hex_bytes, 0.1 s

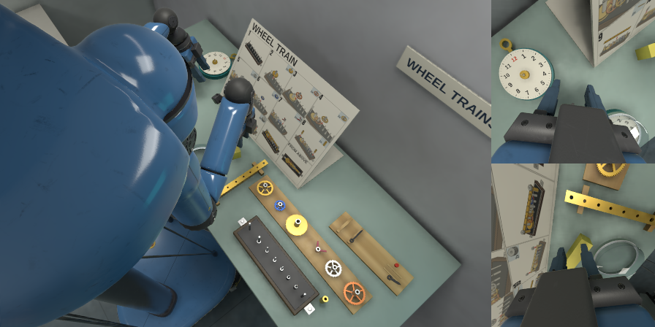R -23 873 556, 0 100 0, -49 0 -87, 30. L -163 871 837, 40 91 -8, -20 0 -98, 50. Base. Camera 955, -1 88 47, 100 1 0

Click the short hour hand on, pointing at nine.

84D814804800800800ADF800800800800800800789800800800
